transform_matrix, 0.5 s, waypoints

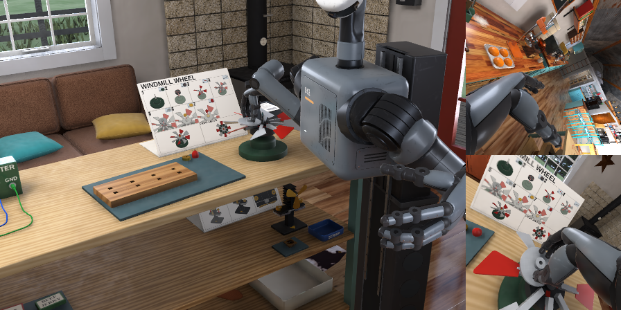R 120 -673 155, 8 -3 -100, 19 -98 4, 38, tips 17 20 124, 26 74 125, 6 74 125, -13 40 67. L 235 530 408, 89 -45 -1, -42 -84 34, 96, tips 17 13 122, 29 -106 123, 6 -107 125, -18 -107 121. Base. Camera 623 1163 772, -21 -90 -38, -97 24 -3
right matrix: 0.979 0.187 0.084 0.120 0.190 -0.981 -0.027 -0.673 0.078 0.042 -0.996 0.155; gripper: 0.038; thumb: 0.017 0.020 0.124; index: 0.026 0.074 0.125; middle: 0.006 0.074 0.125; ring: -0.013 0.040 0.067
left matrix: 0.159 -0.421 0.893 0.235 0.300 -0.841 -0.450 0.530 0.940 0.340 -0.007 0.408; gripper: 0.096; thumb: 0.017 0.013 0.122; index: 0.029 -0.106 0.123; middle: 0.006 -0.107 0.125; ring: -0.018 -0.107 0.121
base: 0.000 0.000 0.000

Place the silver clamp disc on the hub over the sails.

right matrix: 0.979 0.187 0.085 0.120 0.190 -0.981 -0.027 -0.673 0.078 0.043 -0.996 0.147; gripper: 0.034; thumb: 0.017 0.024 0.124; index: 0.026 0.070 0.125; middle: 0.006 0.071 0.125; ring: -0.014 0.040 0.066
left matrix: 0.159 -0.421 0.893 0.235 0.300 -0.841 -0.451 0.530 0.940 0.340 -0.007 0.408
